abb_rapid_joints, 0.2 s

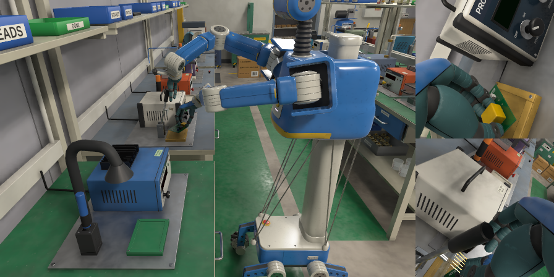R joints 101 50 -96 91 -97 103 -30, 611 -203 214, 14 0 -99, 0 -100 0, 32, tips 15 24 124, 21 71 125, 4 70 125. L joints 83 1 -84 73 34 -72 70, 561 -224 63, 23 16 -96, -88 45 -14, 19, tips 15 -29 124, 22 -63 125, 4 -64 125. Torso joints 588. Base. Camera 396 1168 655, 3 -90 -44, -100 -2 -2
T_ROB_R: MoveAbsJ [101.3,49.8,-95.8,91.2,-97.0,103.4,-29.9], vmax, fine, tool0;
T_ROB_R: g_MoveTo 31.7;
T_ROB_R: Set_thumb [15.2,23.5,124.4];
T_ROB_R: Set_index [21.0,70.6,125.3];
T_ROB_R: Set_middle [3.7,69.8,125.2];
T_ROB_L: MoveAbsJ [83.1,1.3,-84.2,73.2,33.5,-72.5,70.3], vmax, fine, tool0;
T_ROB_L: g_MoveTo 19.2;
T_ROB_L: Set_thumb [14.9,-29.1,124.3];
T_ROB_L: Set_index [21.5,-63.1,124.9];
T_ROB_L: Set_middle [4.2,-63.7,125.3];
Set_torso [588.2];
Set_base [0.0,0.0,0.0];

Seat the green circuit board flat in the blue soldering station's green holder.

T_ROB_R: MoveAbsJ [101.4,49.6,-95.8,90.3,-97.0,103.4,-30.5], vmax, fine, tool0;
T_ROB_R: Set_thumb [15.2,22.9,124.6];
T_ROB_R: Set_index [21.1,71.1,125.3];
T_ROB_R: Set_middle [3.2,70.2,125.1];
T_ROB_L: MoveAbsJ [83.2,2.0,-84.1,74.8,33.6,-73.3,70.7], vmax, fine, tool0;
T_ROB_L: g_MoveTo 4.6;
T_ROB_L: Set_thumb [15.9,-41.6,120.8];
T_ROB_L: Set_index [21.2,-56.5,122.9];
T_ROB_L: Set_middle [4.3,-59.9,123.8];
Set_base [0.1,0.0,0.0];
